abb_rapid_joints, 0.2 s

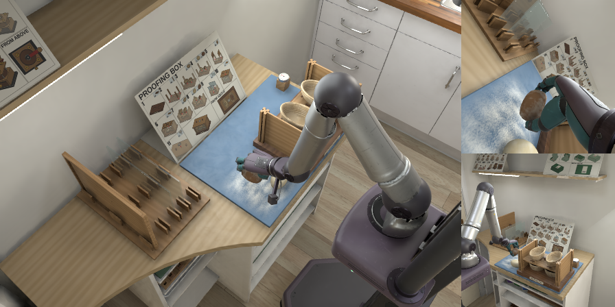R joints -16 42 -2 130 15 -42 -26, 496 72 88, 28 -25 -93, 92 34 19, 68, tips 15 4 125, 24 87 126, 6 87 125, -10 43 56, -22 41 51. Torso joints 812. Base. Camera 37 675 1283, 39 -42 -82, -74 -67 -1
MoveAbsJ [-16.0,41.6,-2.0,129.8,15.0,-42.5,-25.6], vmax, fine, tool0;
g_MoveTo 68.2;
Set_thumb [14.8,4.1,124.8];
Set_index [24.3,87.5,126.1];
Set_middle [5.8,86.9,125.4];
Set_ring [-10.3,42.7,56.0];
Set_little [-21.7,41.3,51.1];
Set_torso [812.4];
Set_base [0.0,0.0,0.0];

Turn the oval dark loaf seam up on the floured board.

MoveAbsJ [0.3,41.0,7.4,130.7,-4.5,-40.2,-8.2], vmax, fine, tool0;
g_MoveTo 53.3;
Set_thumb [14.7,16.6,124.8];
Set_index [23.8,81.1,126.3];
Set_middle [5.7,81.3,124.9];
Set_ring [-10.4,42.9,55.6];
Set_little [-21.0,40.9,51.5];
Set_base [-0.1,-0.1,0.0];
